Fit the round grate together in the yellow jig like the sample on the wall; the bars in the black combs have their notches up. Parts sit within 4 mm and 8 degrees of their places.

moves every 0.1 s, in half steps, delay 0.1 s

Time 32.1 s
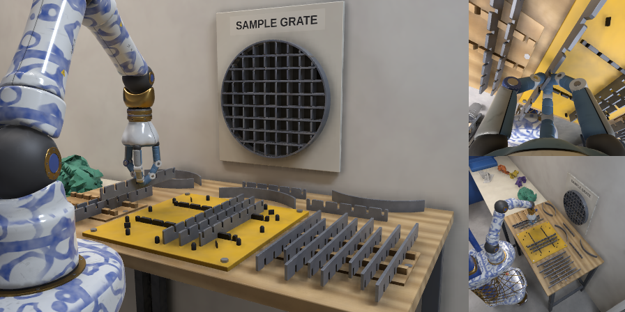C510 R444566529498600501586502449000t500490646i506504645m496504645e428461462

R585516458
R563530468500500500500
R534538484
R512534495
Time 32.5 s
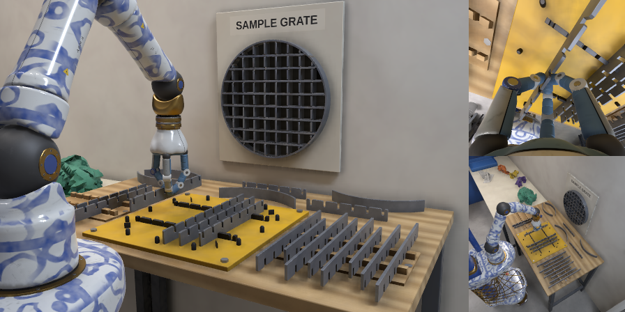C510 R460570521497600501586503449000t500490645i506504645m496504645e435460459

R501520498
hold
R500498500
hold
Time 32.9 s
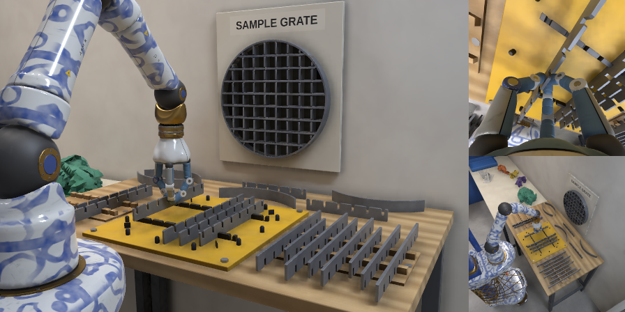C510 R461574521497600501586503449000t500490646i506504645m496504645e436462461

hold
hold
R498508499499502497500
R497520501
R497526501499502497500
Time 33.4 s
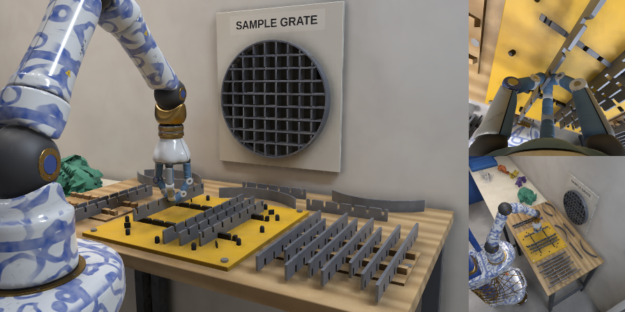C510 R461575521498600501585502448000t500490646i506504645m496504645e436462462

R498524499
R498512499
R498502499
hold
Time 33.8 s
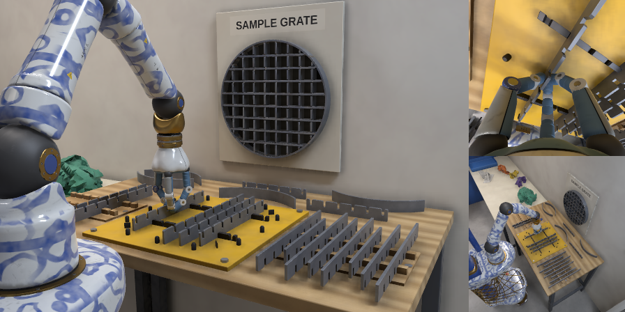C510 R460580521499600501585501447000t500490646i506504645m496504645e436464464

hold
Rt500521487i475485480m525484479
R500494500t500508496i491494494m509494494
R500474500t500499500i501500500m499500500
R495454502t500499500i501501500m499501500
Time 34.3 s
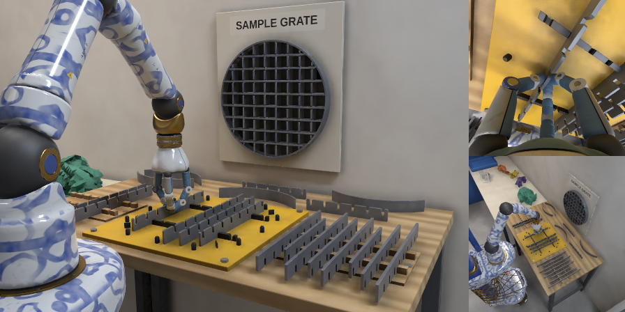C510 R460580521499600501585501447000t500489646i506504645m495505645e436464464

R466444516t500499499i501501499m499501499
R433446532t500499499i501501499m499501499
R402466546t500494500i506503500m492504500
R387488552t500494501i507503501m491504501
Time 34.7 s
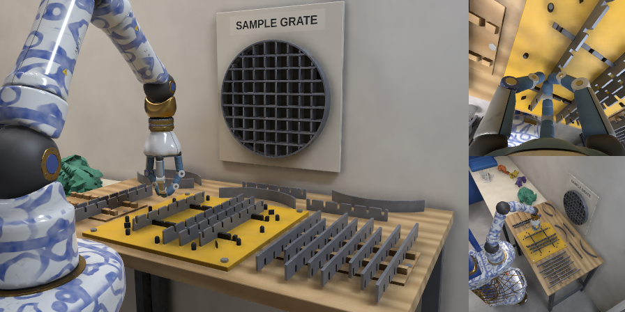C510 R453570525499600501585501447005t500487646i508506645m493506645e432460460

R381498556500498500500i507503502m492503501
R380500557m495502501
R384504553499498502500t500499500i503501501
R396512548
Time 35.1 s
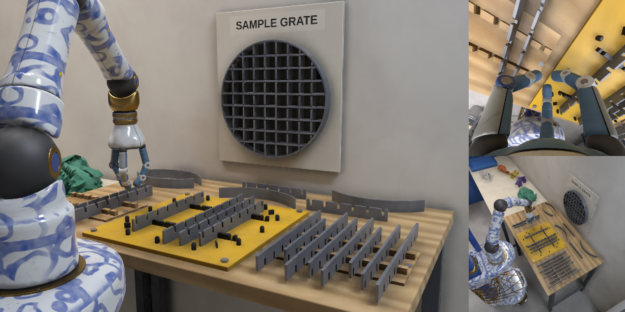C510 R428568536500600500585500448020t500482646i515509646m485509646e422463466

R433524532m499500500
R467534514e493520521
R491524504
hold
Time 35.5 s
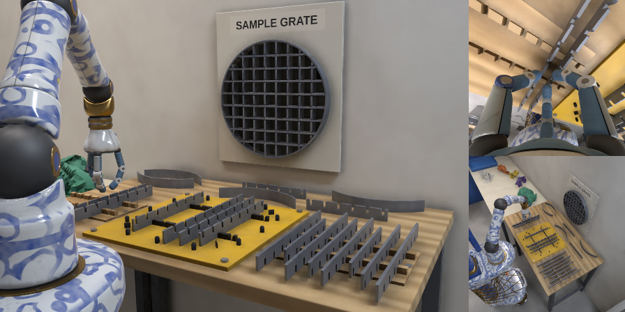C510 R413573543499600499586500448022t500481646i517509647m484510646e416469473

hold
hold
R500514500t500502500i497499500m502499500
R500530500501498498500t500504500i496498500m504498500
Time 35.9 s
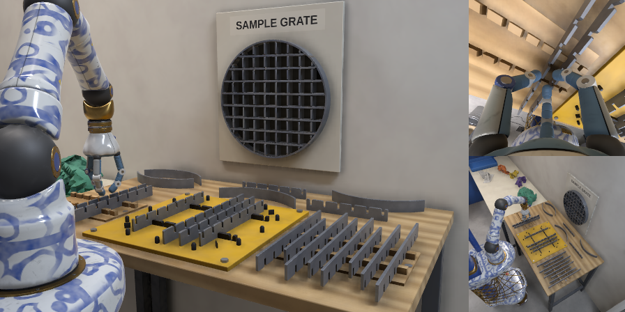C510 R413574543499600500586501448022t500481646i517509647m483510646e416470473

R500536500i496498500
R501530498t500504500i496497500m504497500
R503518499t500504500i495497500m504497500
Rt500504500m504497500
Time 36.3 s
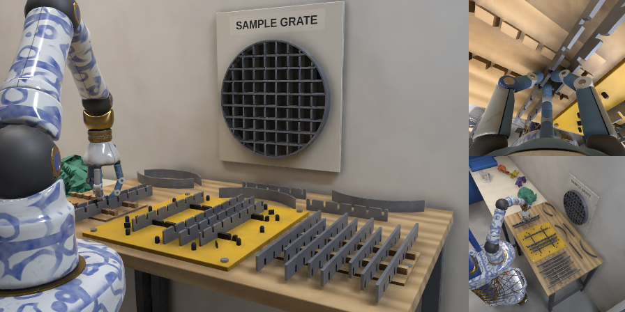C510 R413580543500600500586500449014t500485646i513507647m487508647e416472475

R500500500t500499500i495497500m504498500
Ri495497500m505498500
Ri495497500m500500499
R500500500t500506498i493496496m507496496
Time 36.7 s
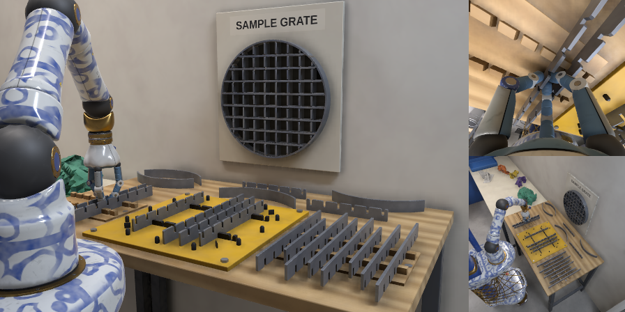C510 R413581543500600500586500449007t500485647i508505647m491505647e416472476

Rt500518491i480488484m520488485
Rt500527483i470482470m530482473
Rt500528481i468481467m532481469
R500494500t500528481m531482470
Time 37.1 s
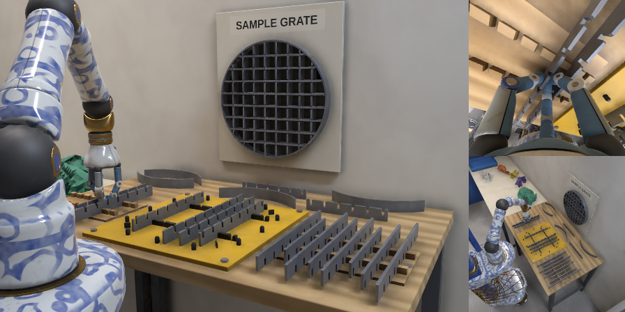C510 R413581543500600500586500449000t500488646i505503646m494503645e416473476

R500476500
R504452497t500527482
R517426489
R538412480
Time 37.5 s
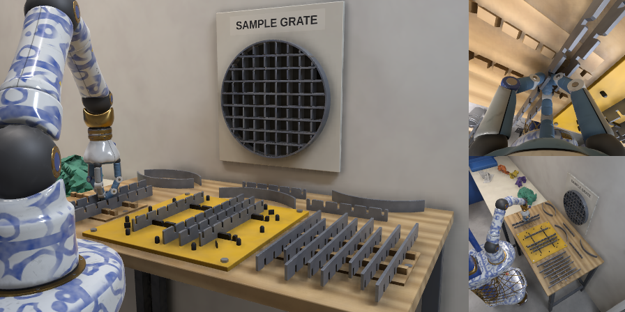C510 R413577543500600500586500449000t500489645i504503645m494504644e416471474

R575438463499502502500
R606476448
R619498442499500502500
R619500442
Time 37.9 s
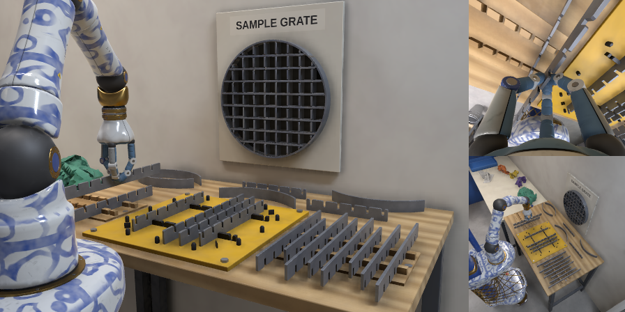C510 R427565536499600500586501449000t500489645i504504645m494503644e422463465

R619498440500500500500
R619500440500500500500
R619500440
R615502444500500500500
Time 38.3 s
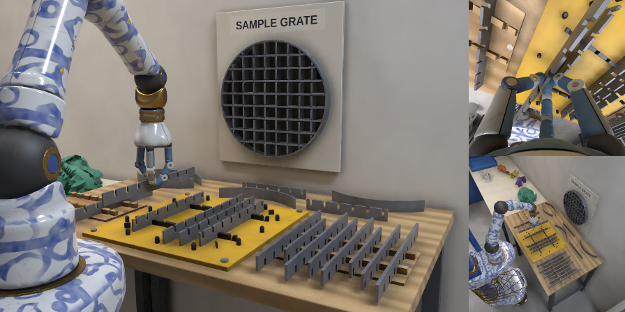C510 R453566524498600501586502449000t500489645i504504645m494504644e431459458

R601512448
R579524459499500502500
R545534477
R518538492
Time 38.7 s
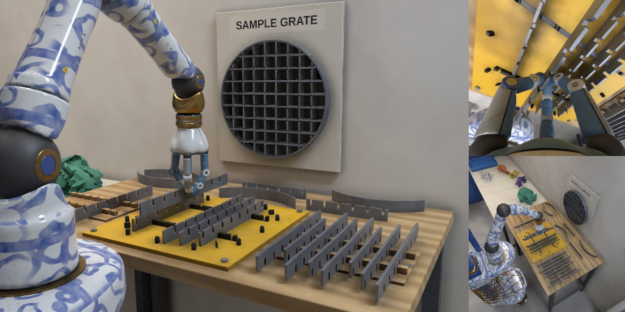C510 R474569513497600501586503449000t500489645i504504645m494504644e440459456

R501526498501500498500
hold
hold
hold
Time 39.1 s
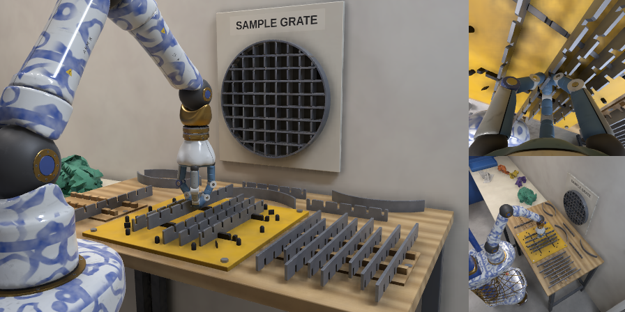C510 R476575512498600502586503449000t500489645i504504645m494504644e442461458

R500510500499498497500
R500520500498496495500
R497524501
R498522499
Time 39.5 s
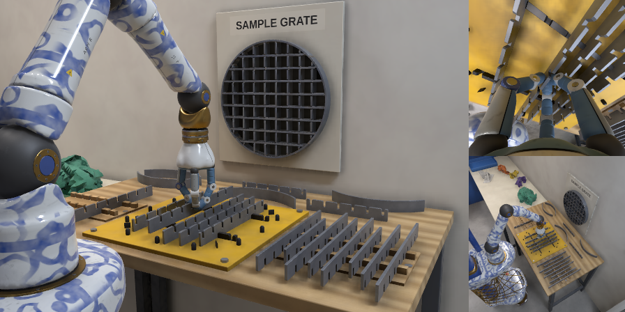C510 R476577512499600501587501450000t500489645i504504645m494504644e442462459

R499514497
hold
hold
R500496500
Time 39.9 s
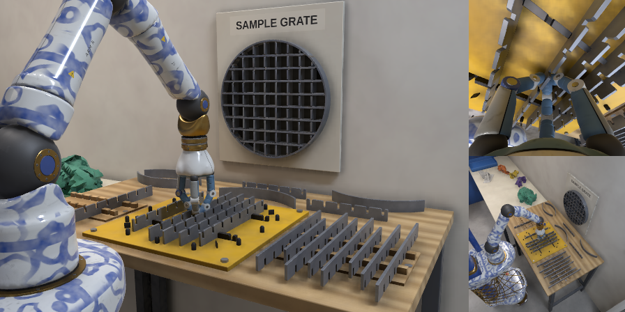C510 R476580512500600501587500450000t500489645i504504645m494504644e442463461

R500498500t500521487i475485478m525486479
R500498500t500507496i491494494m509495494
R500492500t500499500i501500500m499500500
R500474500t500499500i501500500m499500500
R495456502t500499500i501501500m499501500
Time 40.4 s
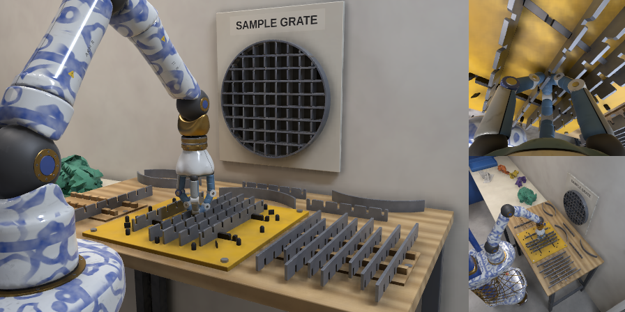C510 R476580512500600501587500450002t500487646i505504646m493504645e442463461

R469444515t500499499i501501499m499501499
R438444530t500495500i505503499m494503500
R410464544t500494501i509505500m493504501
R393486553t500496501i509504501m493504502
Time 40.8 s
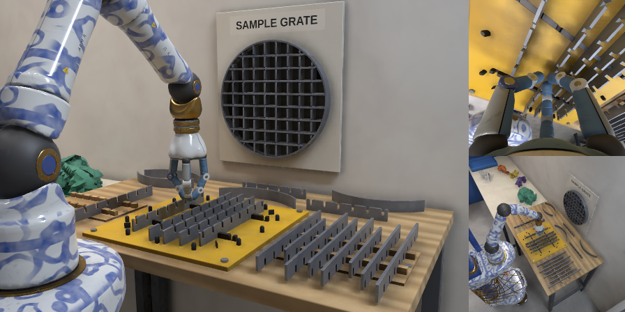C510 R470569515500600501587500451007t500485645i507506646m491506645e437459456

R387498557497502501500m495503501
R382500556e465512526
R382500556
R385500556502502501500
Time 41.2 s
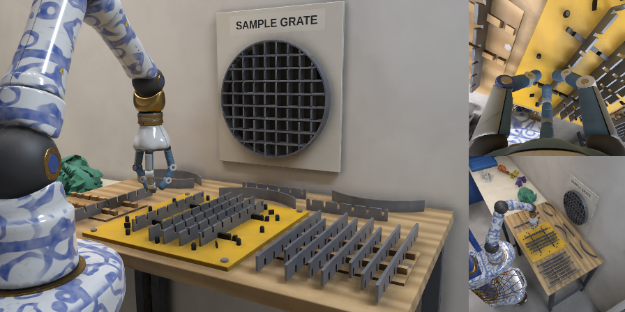C510 R446568527500600500586499450021t500481646i516509646m484509646e428460461

R391506554
R404512546
R438526530
R470534513
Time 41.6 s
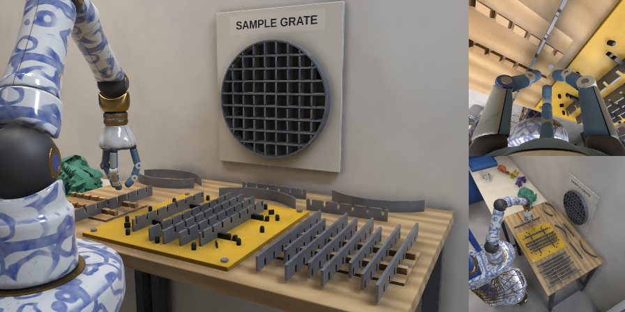C510 R423569538500600500586500449022t500481646i516510647m484510646e420465468

R493524505
hold
R501500498
hold
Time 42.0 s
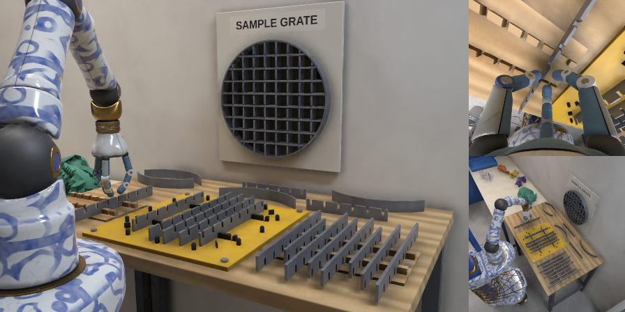C510 R419574540500600500586500449022t500481646i516510647m484510646e418467471

R500502500t500502500i498499500m501499500
R500514500499502502500t500505500i496497500m503498500
R501528498
R501534498t500505500i496497500m503498500
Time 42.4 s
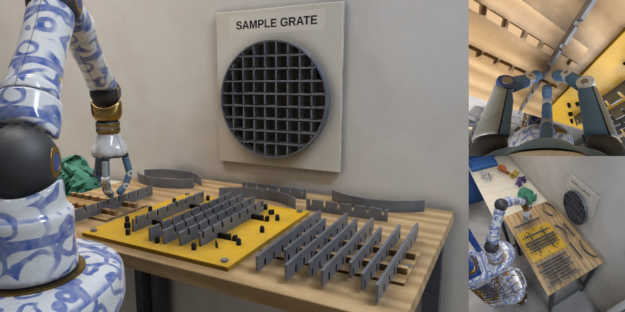C510 R419575540500600500586500449019t500483646i515509647m484509646e419468471

R501532498t500505500i495498500m504498500
R500520500t500505500i495498500
Rt500499500i495497500m504498500
Ri500499499m504497500
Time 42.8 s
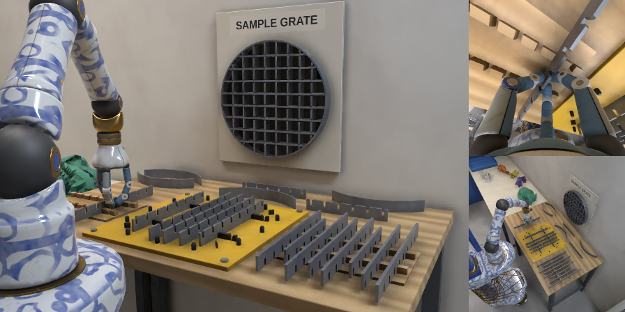C510 R419581539499600500586500448009t500488647i510507647m488507646e419470474

Rm504497500
Rm504497500
Rt500501500m504497500
Rm505497500
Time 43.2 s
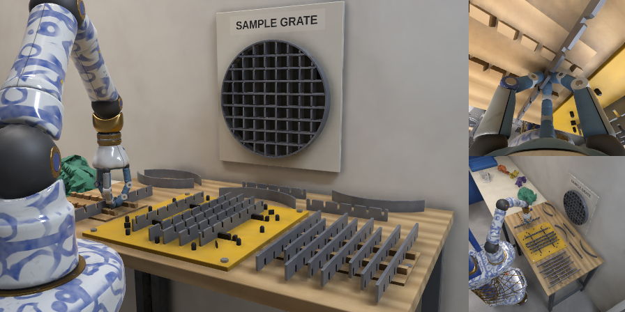C510 R419581539499600500586501448008t500486647i509506646m492505647e419470474

R500500500t500512494i487492492m513492490
Rt500522487i475485481m525485478
R500496500t500529480i467481470m532480466
R500476500i469483472
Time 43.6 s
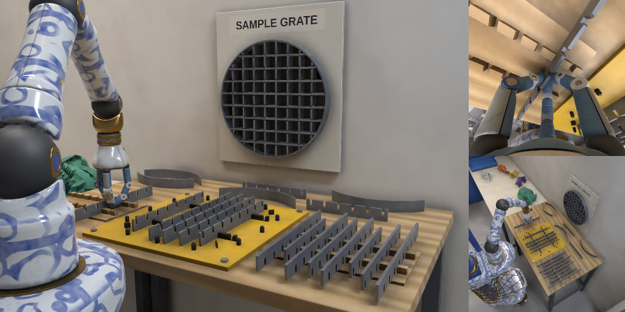C510 R419581539499600500586501448001t500488646i507504644m496504646e419470474

R503454499i470483472m531481469
R515428493
R534412484
R570436468
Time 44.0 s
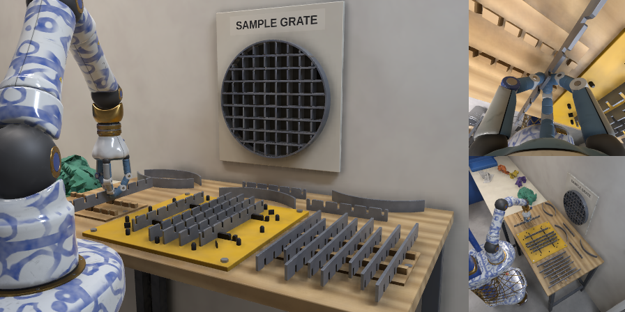C510 R420573539499600500586501448000t500489645i506504644m496503645e419467470

R601476453
R617498445499500502500
R619500442501500503500
R616502443
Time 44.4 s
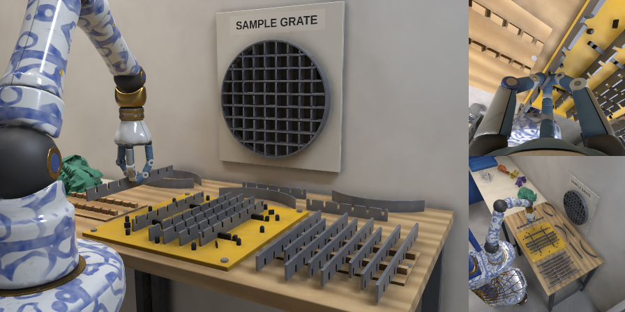C510 R439565530499600500586501448000t500489645i506504644m496504645e426460461

R614504446
R597514455500500500500
R577526463
R545536477
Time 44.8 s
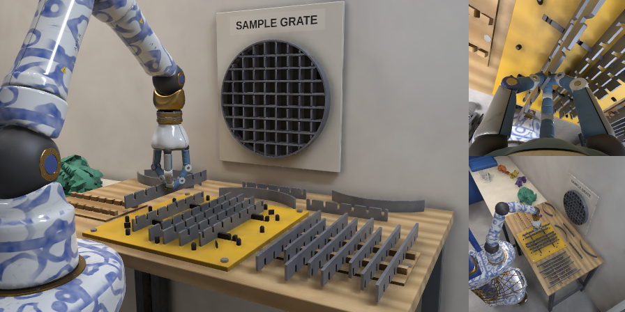C510 R463567519497600501586503448000t500489645i506504644m496504645e435459457

R515538493
R501524498
R498506499
hold
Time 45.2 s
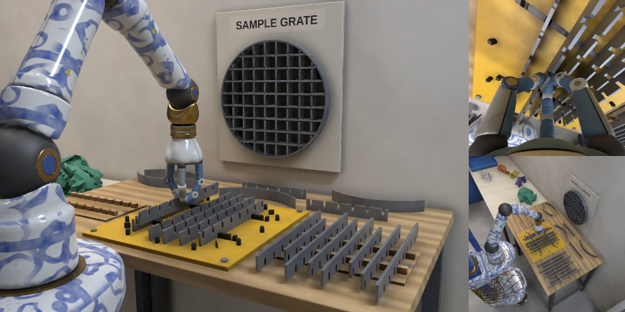C510 R468574517497600501586503448000t500489645i506504644m496504645e439461460

hold
hold
hold
R497510501501502498500
R497522501500502496500
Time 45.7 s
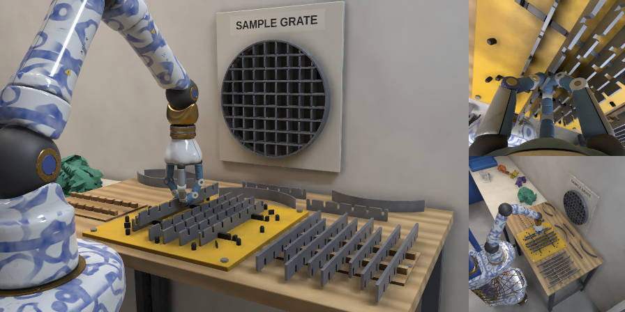C510 R468574516498600501586502448000t500489645i506504644m496504645e439461460

R498526499
R500522500
R500514500
R500504500
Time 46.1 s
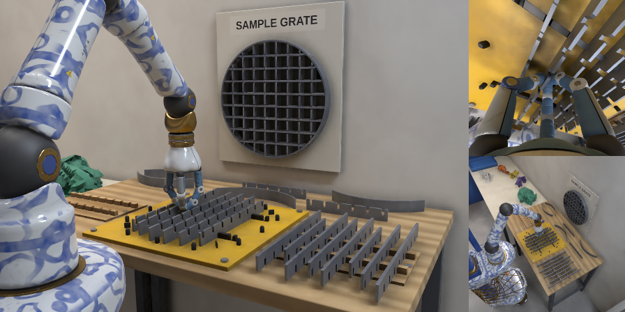C510 R468580516500600501585501448000t500489645i506504644m496504645e439463462

hold
hold
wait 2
Rt500514492i483490488m517489487
R500494500t500501500i499500500m501500500
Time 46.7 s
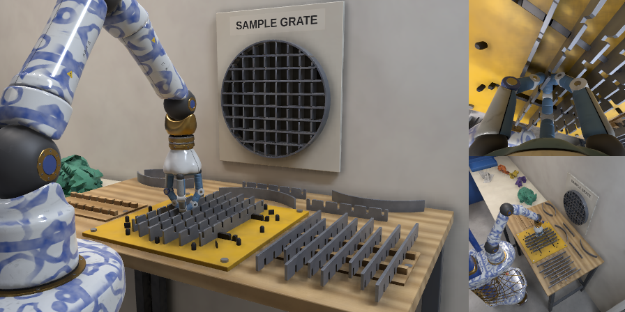C510 R468580517500600501585501448000t500489645i506504644m496504645e439463463

R500476500t500499500i501500500m499500500
R504456502500504500500t500499500i501501500m499501500
R522444519504518497500t500499499i501500499m499500499
R543444542509534496500t500498499i502501499m498501499
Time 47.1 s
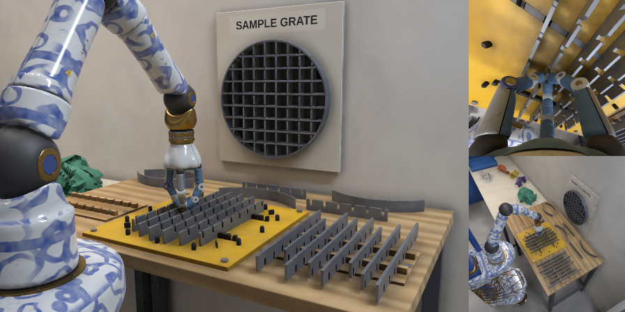C510 R468576517500600501585501447004t500487646i508505645m494505646e438461460

R560468560512550495500t500490500i509505501m489506500
R572490569516560495500t500490501i511506502m487507501
R578502574520564497500t500493501
R580502575522564498500i506503501e528540540
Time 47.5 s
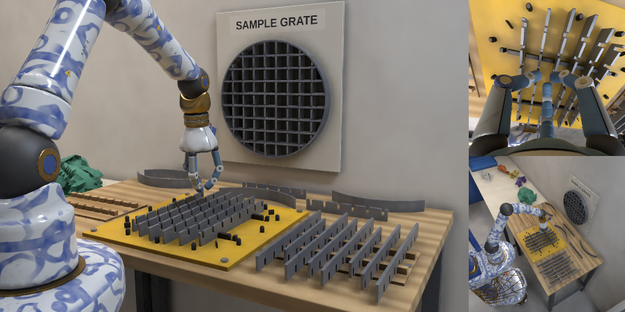C510 R480568528504600508562504422020t500479646i514508645m486509646e439464464

R580502575522564498500m497501500
R580504575523562499500
R579504577527562501500
R580504578528562504500
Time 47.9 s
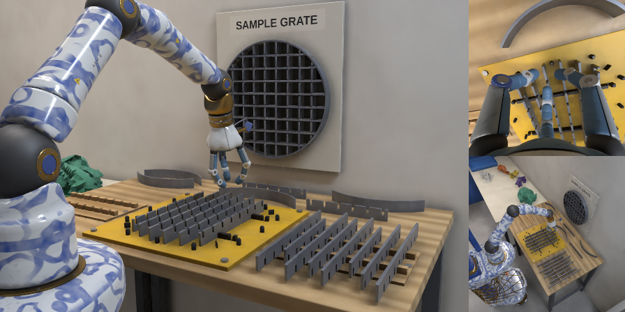C510 R497569545511598519521517404030t500477646i520511646m480512647e445474473

R580504575528562506500
R580506575528562506500
R576510574527556508500
R567518569526548507500
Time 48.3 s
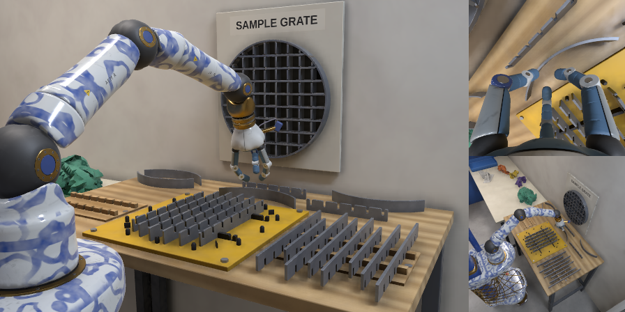C510 R514569561518594530476534409030t500477646i520511646m480512647e452488482

R548526549518530505500
R527530531511514501500
R513520514
R504508505503502499500
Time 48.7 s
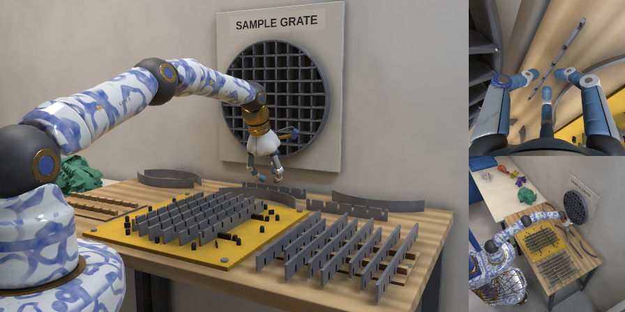C510 R524574572522591536454542422030t500477646i520511646m480512647e460505486

hold
hold
R502518501t500502500i498499500m502499500
R501536503503500499500t500504500i496498500m504498500
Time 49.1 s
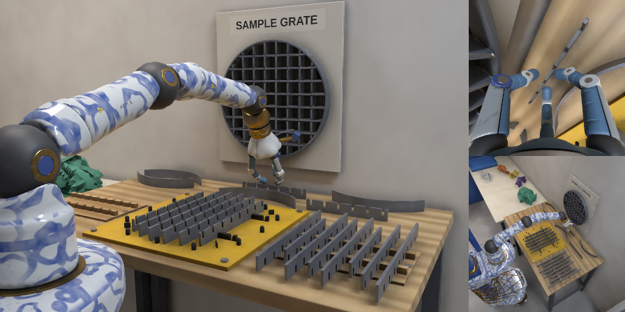C510 R524575573522590537453543423030t500477646i520511646m480512647e460506486

R499544502t500504500
R499536502t500504500i496498500m504498500
R500522500t500504500i496498500m504497500
R500508500t500504500i496498500m504497500
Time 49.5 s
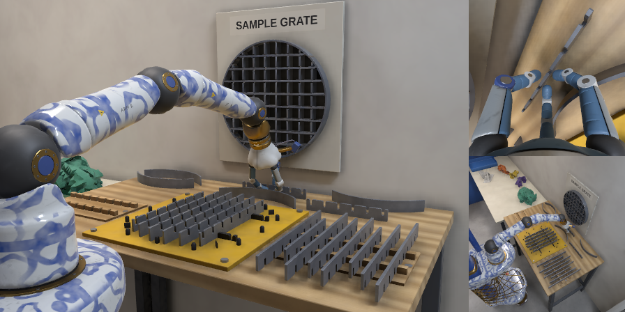C510 R525583573522590538453544423022t500481646i516510646m483510647e460509487

Rt500504500i496498500m504497500
Rt500504500i496498500m505498500
Rt500504500i496497500m505497500
Rt500499500i496497500m505497500
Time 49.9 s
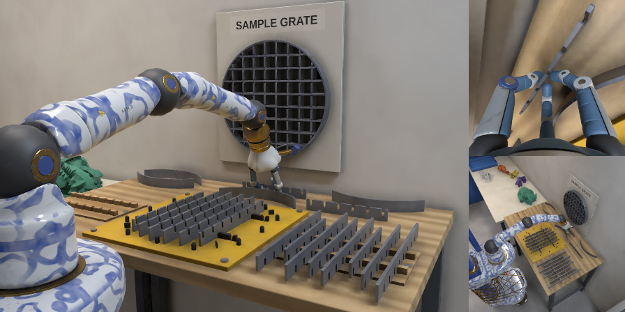C510 R524584573522590538453544423013t500485647i512508647m487508647e460509487

Ri496497500m505496499
Ri495497500m506496499
Ri495497500m505496499
Rt500502499i498498499m502498499
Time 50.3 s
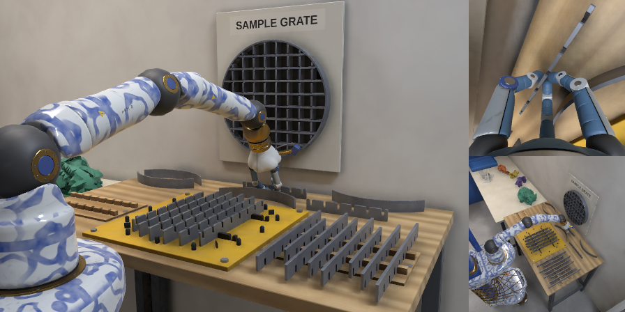C510 R525584573522590538453544423007t500484647i508505647m493505647e460509487

Rt500509496i491494493m509494493
Rt500515493i483490487m517490487
Rt500518490i478488483m522487483
R500494500i479488484m521488484
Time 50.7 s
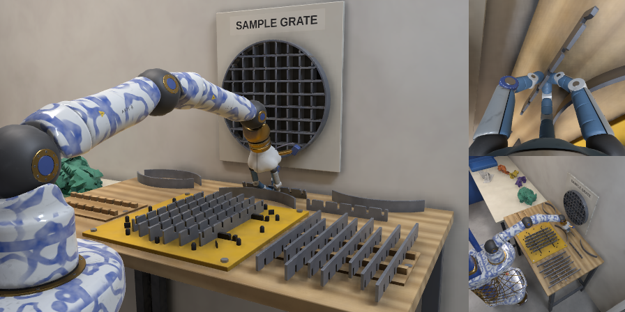C510 R525584573522590538453544423002t500486646i506503646m495503646e460510487

R500478500t500516491
R499458497
R497436496499498502500
R498420492497496501500
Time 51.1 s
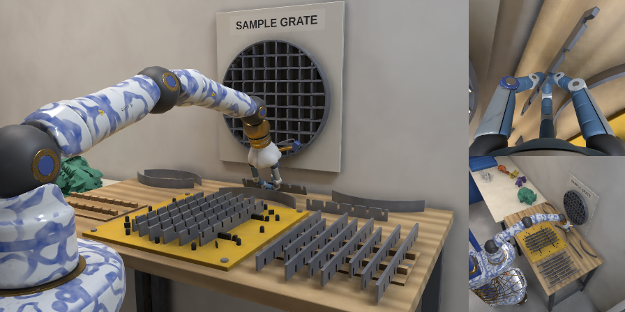C510 R525580573522590538453544423001t500488645i506503646m495503646e460507487

R496430475495488497500
R491450454489476494500
R484474425481462492500
R479490404475450491500
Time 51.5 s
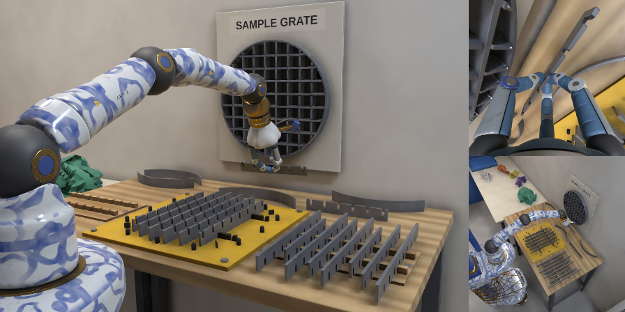C510 R523567568521591537462542418001t500488645i506503646m495503646e458497483

R478498394473444492500
R477500392474442493500
R477500392475440495500
R475498391475440495500
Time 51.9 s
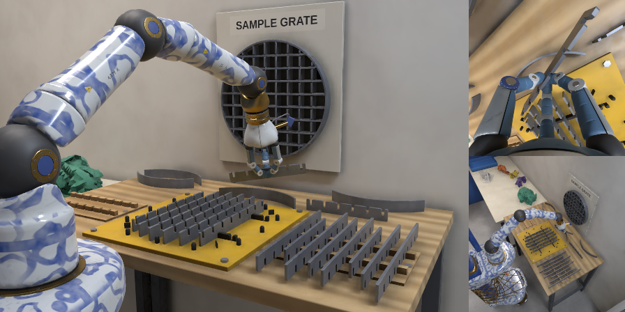C510 R519566546515595527500528404001t500488645i506503646m495503646e455480474

R475500391476438498500
R477500392477438501500
R478500390478438502500
R478500390480438503500
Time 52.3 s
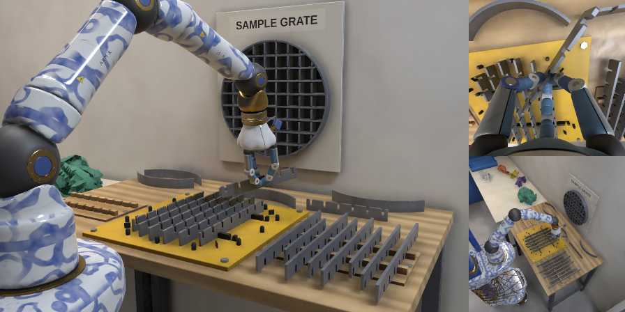C510 R513566523507598517543512410001t500488645i506503646m495503646e454469463

R478500394482440504500
R480502400481442506500
R484514421485454506500
R489528446490468506500
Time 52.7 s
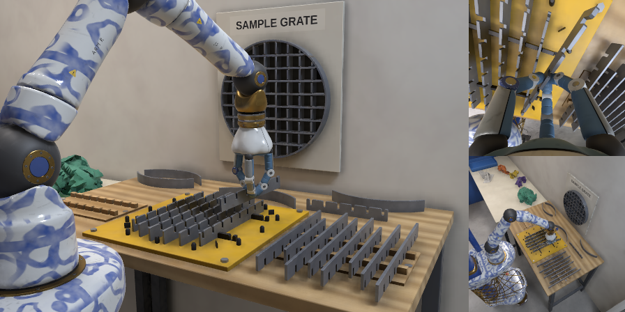C510 R509566501501600506577503436001t500488645i506503646m495503646e453462453

R495538472494484503500
R499538490
R501524498
R500506500500500500500
